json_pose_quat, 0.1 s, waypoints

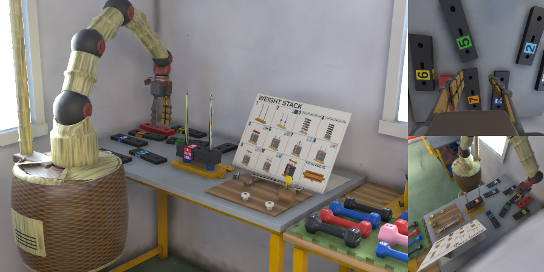R 648 165 806, -10 -1 -100, -99 -4 10, 67. Base. Camera -1257 -1561 1562, 75 58 -30, 62 -79 1
{"arm": {"position": [0.648, 0.165, 0.806], "rotation": [0.038, 0.721, -0.691, -0.030], "gripper": 0.067}, "base": [0.000, 0.000, 0.000]}

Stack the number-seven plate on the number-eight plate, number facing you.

{"arm": {"position": [0.664, 0.242, 0.793], "rotation": [0.033, 0.719, -0.694, -0.032]}}
